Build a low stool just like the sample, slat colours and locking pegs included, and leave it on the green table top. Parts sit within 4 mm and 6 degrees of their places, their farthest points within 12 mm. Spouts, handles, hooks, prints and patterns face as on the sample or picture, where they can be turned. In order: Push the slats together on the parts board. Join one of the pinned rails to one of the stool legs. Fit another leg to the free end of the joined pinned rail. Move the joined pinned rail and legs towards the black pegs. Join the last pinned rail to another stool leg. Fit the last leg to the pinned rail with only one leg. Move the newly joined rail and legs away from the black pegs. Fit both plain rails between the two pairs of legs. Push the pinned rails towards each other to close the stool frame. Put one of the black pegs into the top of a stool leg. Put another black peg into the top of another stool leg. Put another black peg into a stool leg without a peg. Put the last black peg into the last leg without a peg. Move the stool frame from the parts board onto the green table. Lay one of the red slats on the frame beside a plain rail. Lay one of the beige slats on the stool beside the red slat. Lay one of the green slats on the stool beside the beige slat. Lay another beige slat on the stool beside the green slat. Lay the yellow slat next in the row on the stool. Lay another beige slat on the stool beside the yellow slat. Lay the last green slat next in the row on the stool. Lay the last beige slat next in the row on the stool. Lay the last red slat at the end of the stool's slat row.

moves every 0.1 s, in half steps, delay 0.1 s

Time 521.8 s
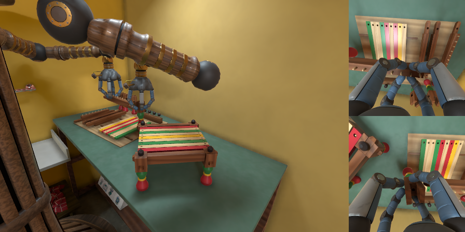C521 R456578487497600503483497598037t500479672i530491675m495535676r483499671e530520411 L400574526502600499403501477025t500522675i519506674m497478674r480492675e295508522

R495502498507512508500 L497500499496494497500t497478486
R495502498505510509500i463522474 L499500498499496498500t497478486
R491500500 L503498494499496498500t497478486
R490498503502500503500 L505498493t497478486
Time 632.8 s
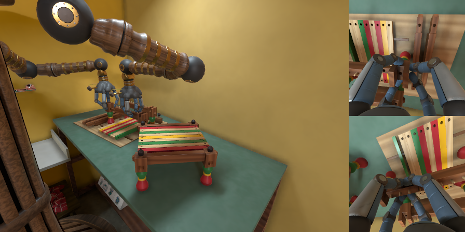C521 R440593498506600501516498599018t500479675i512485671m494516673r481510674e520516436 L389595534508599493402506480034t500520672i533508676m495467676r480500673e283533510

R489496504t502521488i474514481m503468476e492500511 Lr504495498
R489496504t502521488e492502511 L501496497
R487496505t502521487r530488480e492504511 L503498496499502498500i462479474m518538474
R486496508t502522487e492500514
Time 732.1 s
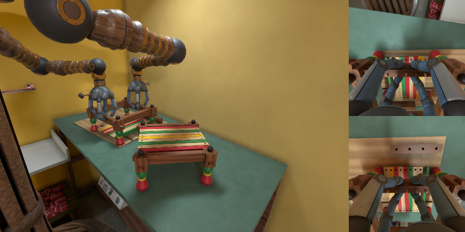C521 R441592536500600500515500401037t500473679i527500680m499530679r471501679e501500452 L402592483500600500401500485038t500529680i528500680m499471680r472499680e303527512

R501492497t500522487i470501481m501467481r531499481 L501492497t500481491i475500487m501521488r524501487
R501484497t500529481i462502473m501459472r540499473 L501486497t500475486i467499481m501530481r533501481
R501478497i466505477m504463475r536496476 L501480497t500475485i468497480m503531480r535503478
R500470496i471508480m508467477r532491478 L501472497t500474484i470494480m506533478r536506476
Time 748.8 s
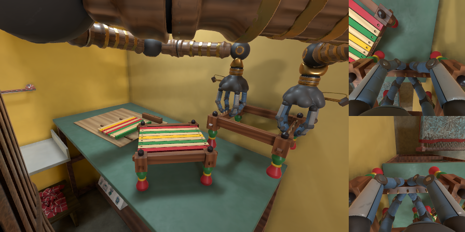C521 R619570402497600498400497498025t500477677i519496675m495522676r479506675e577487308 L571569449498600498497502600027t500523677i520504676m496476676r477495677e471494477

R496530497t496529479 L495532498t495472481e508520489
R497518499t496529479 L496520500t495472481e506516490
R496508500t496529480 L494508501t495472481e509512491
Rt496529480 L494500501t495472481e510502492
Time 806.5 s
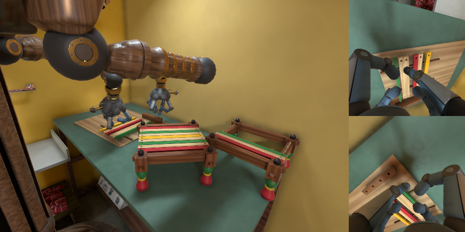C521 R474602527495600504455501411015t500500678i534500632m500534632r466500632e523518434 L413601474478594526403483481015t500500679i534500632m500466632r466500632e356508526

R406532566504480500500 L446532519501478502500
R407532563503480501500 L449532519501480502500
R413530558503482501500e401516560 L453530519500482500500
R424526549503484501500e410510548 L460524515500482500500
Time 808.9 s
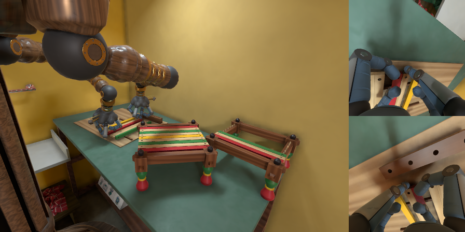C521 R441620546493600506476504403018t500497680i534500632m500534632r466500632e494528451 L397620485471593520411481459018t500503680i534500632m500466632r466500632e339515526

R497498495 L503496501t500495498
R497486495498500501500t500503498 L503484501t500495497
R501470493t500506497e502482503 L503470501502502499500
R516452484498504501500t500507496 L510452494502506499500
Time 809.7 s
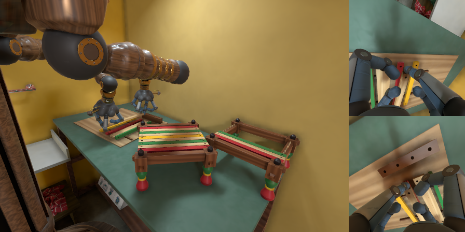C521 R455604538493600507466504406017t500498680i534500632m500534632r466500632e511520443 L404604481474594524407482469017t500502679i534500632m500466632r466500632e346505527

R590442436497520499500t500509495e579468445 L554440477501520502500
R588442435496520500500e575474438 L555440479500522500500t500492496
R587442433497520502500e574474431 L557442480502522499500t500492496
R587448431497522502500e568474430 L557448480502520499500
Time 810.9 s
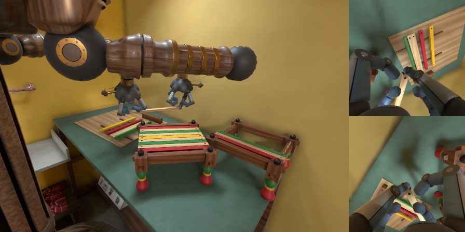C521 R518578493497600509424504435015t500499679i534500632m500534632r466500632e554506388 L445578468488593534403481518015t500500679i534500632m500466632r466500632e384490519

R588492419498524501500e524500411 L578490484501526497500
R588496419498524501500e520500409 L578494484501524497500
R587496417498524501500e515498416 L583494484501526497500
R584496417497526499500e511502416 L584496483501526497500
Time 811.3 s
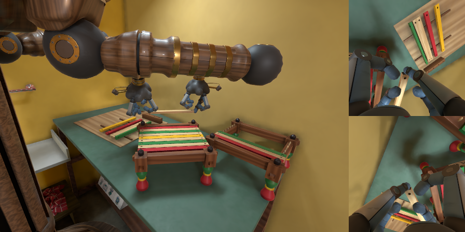C521 R539577475498600509413503450015t500500679i534500632m500534632r466500632e559505366 L463577464495593535409481536015t500500679i534500632m500466632r466500632e396490513

R584492417498526501500e506498416 L587492484501526497500
R583494415498524501500 L587492484501526497500
R582498413498526501500 L590496482500526496500
R581496416498526501500e497500424 L593494482500528496500t500493496e551504465
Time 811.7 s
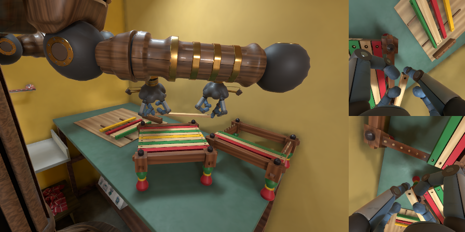C521 R559576457500600509405503469015t500500679i534500632m500534632r466500632e559505346 L482576460501593536418481553015t500500679i534500632m500466632r466500632e407490506

R581496416498526501500e492494429 L596494483501528497500e549498464
R580494414499526498500e491498430 L599494481500528496500e551502460
R579494412499528498500e488502433 L603492479500528496500e552508457
R579494412500528500500e487500439 L605492478500528496500e555506451
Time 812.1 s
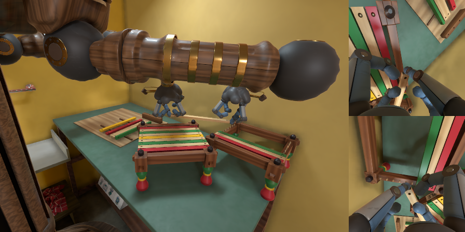C521 R578576437502600508401503489015t500500679i534500632m500534632r466500632e557504329 L504575457508594534430481569015t500500679i534500632m500466632r466500632e419490498

R578496413500528500500e487502448 L609492478500530496500
R577496412498528501500e485502449 L613492476500530496500
R577496412498528501500e485496453 L616492474500530496500
R576494414500528500500e486500462 L618494473500530496500
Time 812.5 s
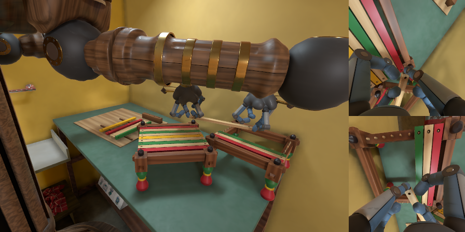C521 R597575418503600507401503510015t500500679i534500632m500534632r466500632e553503316 L529575452515594531447481583016t500501679i534500632m500466632r466500632e430492486

R574494415500528500500t500509494e489502467 L620492472500530496500t500491495
R571496417500528500500e491498475 L621492471500530496500
R565502423500526500500 L611502470500528496500
R546518447499520498500 L583516477502522495500
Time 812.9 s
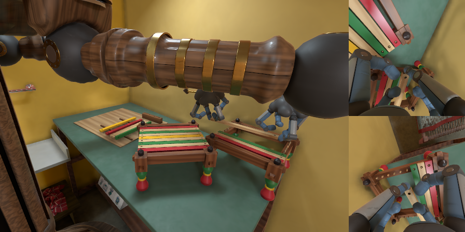C521 R614575399505600507405502531015t500499679i534500632m500534632r466500632e550503308 L555574447521594527465481592016t500501679i534500632m500466632r466500632e443496467

R520544470499512498500 L548544483502514495500
R504544491t500510494 L522544490
R495532503 L505532493t500491494e508520482
R491514505 L500514496e507508487
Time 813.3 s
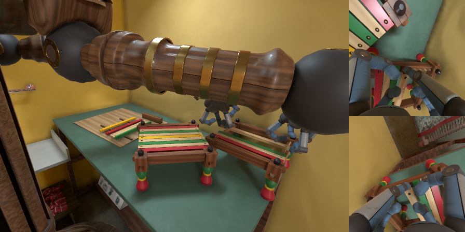C521 R618584394506600506407503536015t500499679i534500632m500534632r466500632e550508307 L561583446524594526470481594015t500500679i534500632m500466632r466500632e446503461

R491504505
L500498491
Rt500510495
hold
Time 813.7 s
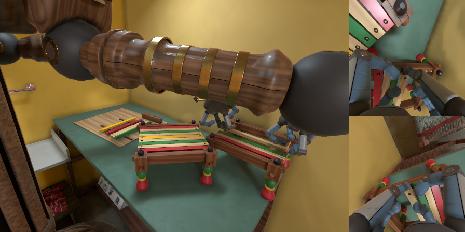C521 R618585394506600506407504536015t500499679i534500632m500534632r466500632e550509307 L561584446524593527470481594015t500500678i534500632m500466632r466500632e446503461

hold
Rt500509495 Lt500492495
R491498505t500511493 L501498493
R490502503 L502506495
R490506503t500509495 L502512495
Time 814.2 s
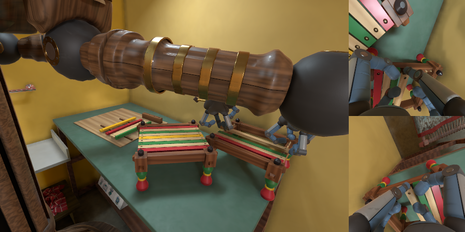C521 R618585394506600506407504536015t500500679i534500632m500534632r466500632e549509307 L561584446524593527470481594015t500500679i534500632m500466632r466500632e446503461

R491508505t500509494 L503512496t500491495
R492508507 L503508496
R494508506 L502508495
R494508506 L501506493t500491495
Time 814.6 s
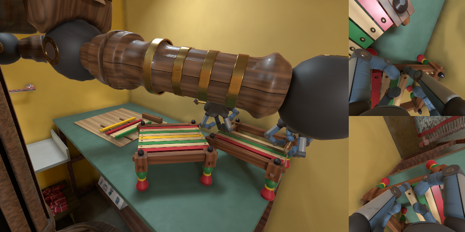C521 R618588394506600506407504536015t500500679i534500632m500534632r466500632e549510307 L562587447524593527470481594015t500500679i534500632m500466632r466500632e446505461

L500502491
hold
hold
R493502504 L498500492
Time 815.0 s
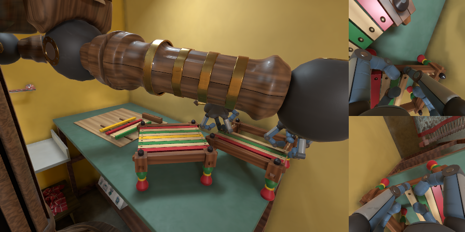C521 R618589394506600506407504536015t500500679i534500632m500534632r466500632e549511307 L562588446524593527470481594015t500500679i534500632m500466632r466500632e446505460

R496504500 L494504497
R507502492 L485502506
R517498481e505498509 L475498516
R517488481t500505497 L474488519t500495497
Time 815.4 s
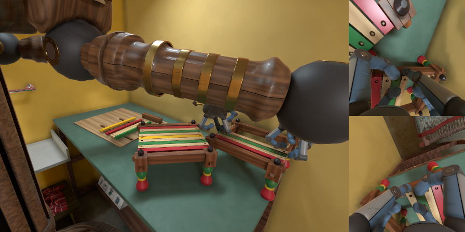C521 R620590392505600506407503536007t500508674i534500632m500534632r466500632e549511307 L560589448525593526471481594008t500493675i534500632m500466632r466500632e444505465

R511476487t500496503 L481480515t500505503
R497468499t500492505 L497470499t500508504e502486492
R484466511t500492505 L510466485t500507504e514486472
R468478525 L526474469e526496444
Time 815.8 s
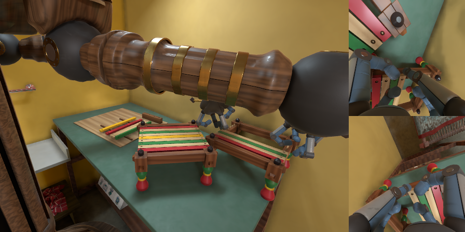C521 R620584392506600506407503536013t500502678i534500632m500534632r466500632e550508307 L559584449525593526471482594014t500499678i534500632m500466632r466500632e444502466

R459494534 L534492463
R472508525 L523508476
R489518509 L504518491
R496518500 L498516501
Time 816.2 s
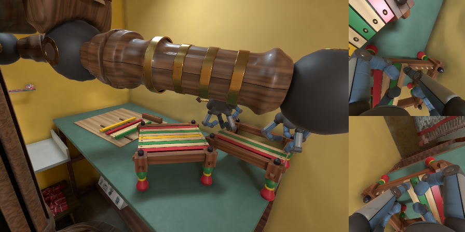C521 R616585396506600506407503536014t500501678i534500632m500534632r466500632e550509307 L564585444524593526471481594015t500500679i534500632m500466632r466500632e448504457

R496518500 L496514500
R496520500 L497514499t500501500
Rt500498501 Lt500502501
L498514497
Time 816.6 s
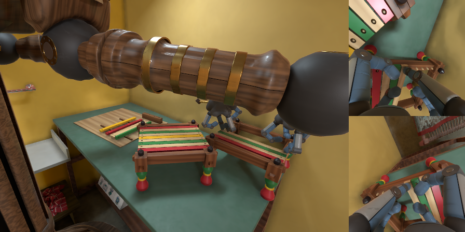C521 R616585396507600506407504536013t500502678i534500632m500534632r466500632e550509308 L564585444525593527470481594013t500498678i534500632m500466632r466500632e448505457

Rt500497501 Lt500503502
R494516501t500496502 L498512497
R492504502t500495502 L496500497497502499500t500504502
R492486502e501492502 L495482498
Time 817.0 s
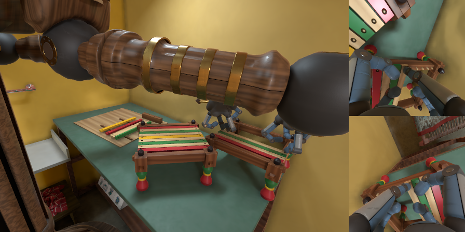C521 R616585396506600506407504536014t500501678i534500632m500534632r466500632e550509308 L564585443526593526471482594015t500500679i534500632m500466632r466500632e448505457

R490456506t500496502e504472503 L489454504497498499500
R484432511500496500500t500500501 L473430506499494498500t500499500e491460521
R458442532502486499500t500502500e507482512 L437444514500488500500t500498499e476460552
R438468557502480499500t500503499e512500521 L403470522498480501500e461472574
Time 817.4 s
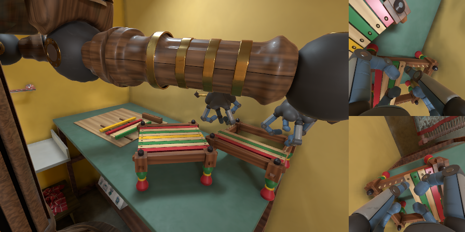C521 R612574401506600507405504531017t500498680i534500632m500534632r466500632e550502308 L558574445525593527466483593016t500501680i534500632m500466632r466500632e443496467

R426500573500476500500e513512532 L385504528497474502500e453488579
R424508581500474500500e514512538 L382510531497472504500e448494575
R421510581503474501500e514512542 L381512530497472504500e450496567
R417510581503474501500e516514546 L379514526497472504500e450498562
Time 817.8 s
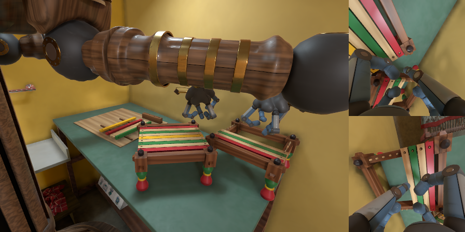C521 R595576418505600508401504513015t500500679i534500632m500534632r466500632e553504315 L532575452519594530448484584015t500500679i534500632m500466632r466500632e430493486

R413508583503472501500e517514555 L378512524497472504500e445502561
R412510584503472501500e518514561 L378512524497472504500e446502555
R413510585503474501500e517512568 L383514524497472504500e446504551
R413510585502474499500 L387514524497470504500e447506545
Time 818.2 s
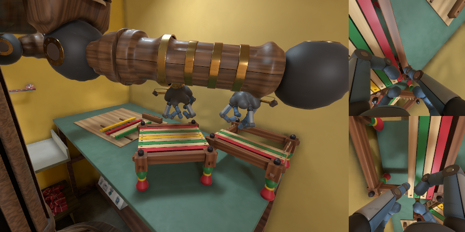C521 R576578437503599510400504492015t500500679i534500632m500534632r466500632e557505327 L506578458513594531432485572015t500500679i534500632m500466632r466500632e417492500

R413508585502474499500 L391514522496472505500e449504540
R412508584503474501500 L392512519497472504500
R412508584503474501500 L394512520497472504500
R410508585503476501500e505512587 L398512518497474504500e444510536
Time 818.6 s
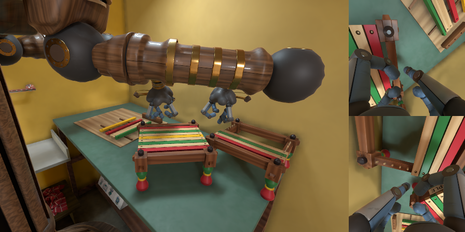C521 R557581457501599511404504472015t500500679i534500632m500534632r466500632e559508344 L482581463505595531419486556015t500500679i534500632m500466632r466500632e403493510

R409510583503476501500e501508589 L402512518497474504500e443506534
R408510581503474501500e497512593 L404512517497472502500e442508532
R408508581501476502500e493514593 L406514516497474502500e440512529
R408508581503476501500e488512598 L410512516499474503500e444512527
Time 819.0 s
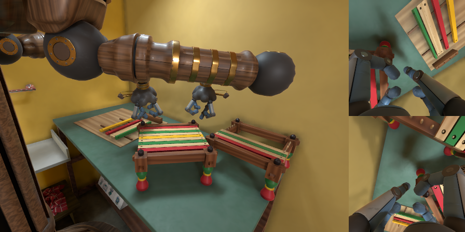C521 R536583476498599512411504454015t500500679i534500632m500534632r466500632e559510365 L461584467499595530409487539015t500500679i534500632m500466632r466500632e389494517

R407508579503476501500e483512597 L413512516499474503500e444512522
R409506578503476501500e477514598 L416510517498476501500e437510522
R407506579503478501500e470512599 L417512516498476501500e433512519
R403510577503478501500e466514599 L419514515497476502500e435512518
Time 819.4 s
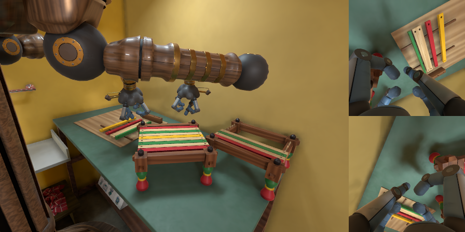C521 R516585494495599512421504439015t500500679i534500632m500534632r466500632e554511387 L442586471493596528403487521015t500500679i534500632m500466632r466500632e375496522

R405514576503478501500e461514598 L422514516497476502500
R405516576503478501500e455514596 L425516517498476501500
R404518574503478501500e450516592 L427520518500476500500
R403518572503478501500e443520591 L429522517498478501500
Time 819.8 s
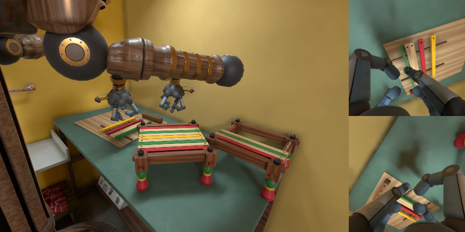C521 R495589511492599512433504426015t500500679i534500632m500534632r466500632e544514408 L425590475488596525401487503015t500500679i534500632m500466632r466500632e359499526

R402520571503478501500e438518590 L431524516498478501500
R402526571503478501500e433518585 L432528517500478500500
R404530570504478500500e428520581 L435530518500478500500
R405532567504480500500e424518577 L436532517498478501500
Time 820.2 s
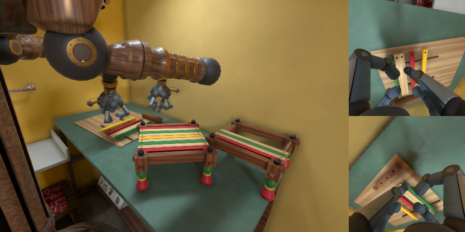C521 R473595528490599511447504415015t500500679i534500632m500534632r466500632e529517428 L410597479485596522402487486015t500500679i534500632m500466632r466500632e343503527

R405534564503480501500 L441536517497478499500
R405536564503480501500 L443538516499478498500
R404536562503480501500e403524568 L443538518500480500500
R406536562503480501500e397520562 L446536519500480500500
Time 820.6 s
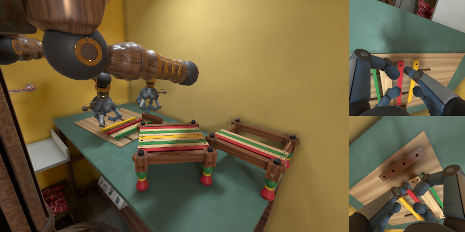C521 R451604543487599509461504408015t500500679i534500632m500534632r466500632e509522444 L397605483482597518405488470015t500500679i534500632m500466632r466500632e327508525

R412534556504482503500e399518554 L451534518500480500500
R423530547504484500500e405516544 L459530516500482500500
R448520534504490500500e429512528 L471520509500488500500
R470510519503494501500 L484512504500494500500
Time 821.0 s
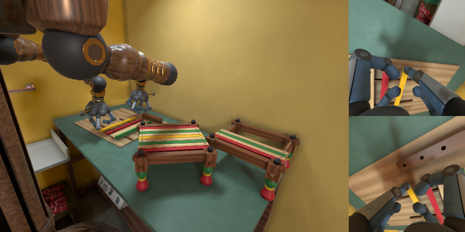C521 R434611554486599508473504404015t500500679i534500632m500534632r466500632e489525454 L387612487480597515410488458015t500500679i534500632m500466632r466500632e315511522

R490502508 L494504501
hold
L501498497500500500500
hold
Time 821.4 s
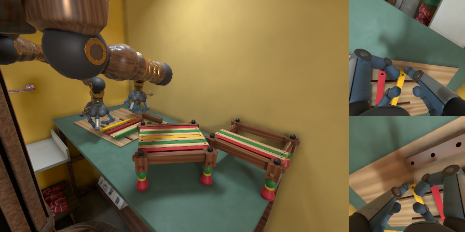C521 R433611555486599509474505404015t500500679i534500632m500534632r466500632e487525455 L386613488480597514410488457015t500500679i534500632m500466632r466500632e313511522

R503500496
R503506496 L499502498
R505514497502502499500 L500508500501502502500
R505524497 L501518502
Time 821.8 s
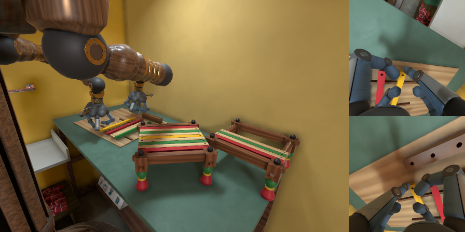C521 R433613555486599509473505404015t500500679i534500632m500534632r466500632e487526455 L386614488480597514410487458015t500500679i534500632m500466632r466500632e313511522

R505532497501502502500 L500524500
R503528496501502502500 L499524498
R499518494 L500518500
R497508490 L504508503
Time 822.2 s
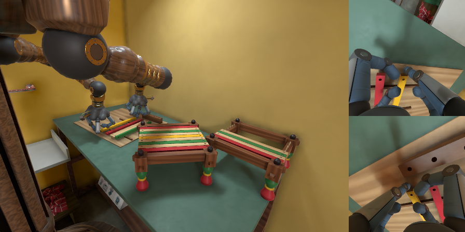C521 R433620555485598510472505404015t500500679i534500632m500534632r466500632e486530454 L386619489479597515410487458015t500500679i534500632m500466632r466500632e314515522

R496500489 L506502503
R495498487 L508500507
R492498486 L509498509
R493498488t500499500 L507498508
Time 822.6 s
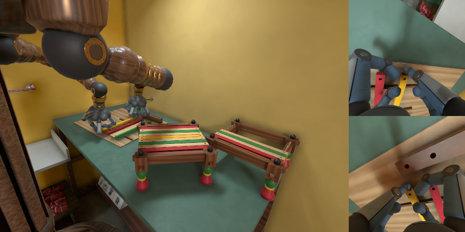C521 R432620553485598510472506404016t500499680i534500632m500534632r466500632e488530453 L387620490479597514410487458016t500501679i534500632m500466632r466500632e315515522

R495496491t500499500 L506496506
R496484493t500501499e497490504 L504484503
R501470493t500504498e503480505 L504470500503502501500t500496498e506476506
R519452485500504500500t500506497 L513452495503504501500t500495497e518466508
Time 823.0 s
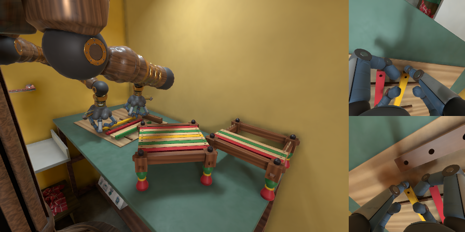C521 R432617552486598510472506404020t500495681i534500632m500534632r466500632e490528453 L388617491479597515410487459019t500504681i534500632m500466632r466500632e315512522

R542440472500510500500t500507496 L525440491500508500500t500494497
R566434459498514501500t500508495 L538436486500516500500t500494496
R583438447498518501500t500509495 L549438482500520500500t500493496
R584446446498518501500t500508496e582474454 L551444485503518501500
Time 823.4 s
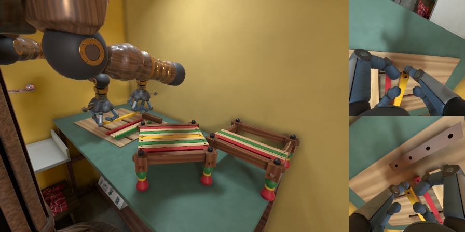C521 R446604544487598512462507408018t500496680i534500632m500534632r466500632e507522445 L395604488481597517406487468018t500503680i534500632m500466632r466500632e323505525

R574454452498516501500 L546450488502516499500t500493496
R549466466498512501500t500509495 L534464490500514500500t500492496
R526478476498508501500t500510495 L520478496500508500500
R509490488t500510494 L511488499t500492495
